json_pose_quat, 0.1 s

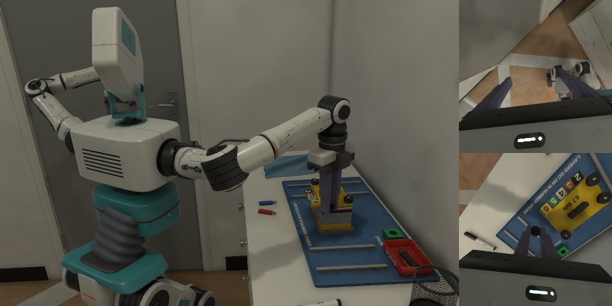R 118 -635 120, 0 0 -100, 94 -35 0, 23. L 334 338 158, 0 0 -100, 0 -100 0, 128. Base. Camera -716 -867 610, 79 50 -37, 52 -85 -6
{"right": {"position": [0.118, -0.635, 0.120], "rotation": [0.001, 0.823, 0.568, -0.001], "gripper": 0.023}, "left": {"position": [0.334, 0.338, 0.158], "rotation": [0.001, -1.000, -0.001, 0.000], "gripper": 0.128}, "base": [0.000, 0.000, 0.000]}

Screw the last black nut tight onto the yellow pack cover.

{"right": {"position": [0.129, -0.628, 0.146], "rotation": [0.001, 0.662, 0.749, -0.001], "gripper": 0.018}, "left": {"position": [0.334, 0.338, 0.157]}}
